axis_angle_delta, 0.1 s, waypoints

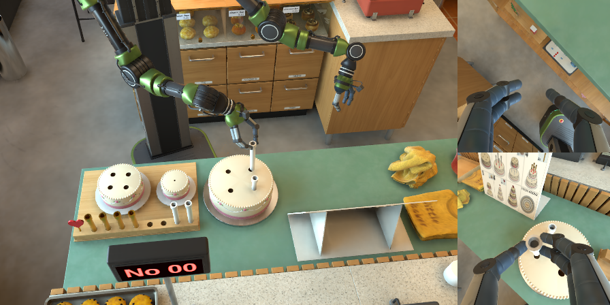R 659 178 1049, 64 26 -72, 38 -93 0, 17, tips 0 -17 145, 12 18 146, -12 15 146. L 511 668 928, 14 11 -98, 40 -91 -4, 38, tips 0 28 146, 12 -27 147, -12 -27 147. Base. Camera 1521 -235 2169, -59 22 -78, 36 93 -1

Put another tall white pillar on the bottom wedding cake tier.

right position: -0.3 0.0 -1.4; rotation: -0.27 0.96 0.01 0.7; gripper: 0.2; thumb: 0.0 0.5 -0.2; index: 0.0 -0.6 -0.2; middle: 0.0 -0.3 -0.1
left position: 0.0 0.0 0.1; rotation: 0.77 -0.63 -0.01 0.1; gripper: 3.9; thumb: 0.0 0.0 0.0; index: 0.0 -0.1 0.0; middle: 0.0 -0.1 0.0
base: 0.0 0.0 0.0
